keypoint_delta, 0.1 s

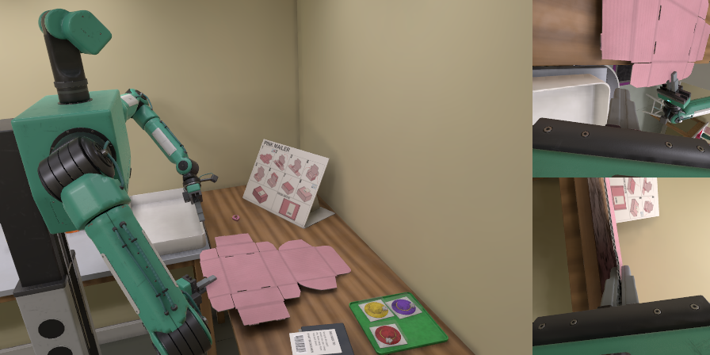R -214 771 1060, 69 0 73, -1 -100 1, 3. L -281 690 1339, 26 78 -57, 15 -62 -77, 0. Base. Camera 807, -2 37 93, 100 5 0

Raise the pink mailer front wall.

R494479526501492499500501498 L500500500 B500500500
